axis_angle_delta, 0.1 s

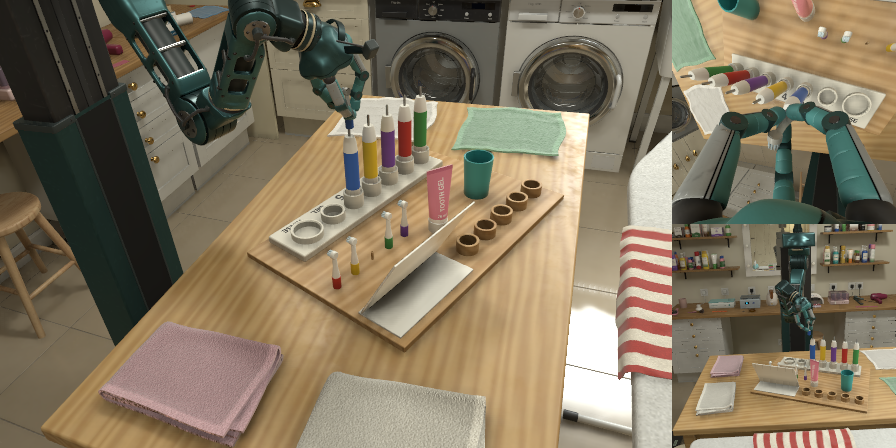R 528 -15 244, 21 31 -93, -64 -67 -37, 5, tips 0 -7 151, 10 6 152, -12 7 152. Base. Camera 840 -862 635, -32 75 -58, 94 34 -8

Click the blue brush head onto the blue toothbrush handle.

position: -1.0 1.6 0.5; rotation: 0.75 0.58 0.33 0.5; gripper: 1.0; thumb: 0.0 1.3 -0.8; index: -2.7 -1.2 -1.9; middle: 2.5 -1.2 -1.7
base: 0.0 0.0 0.0
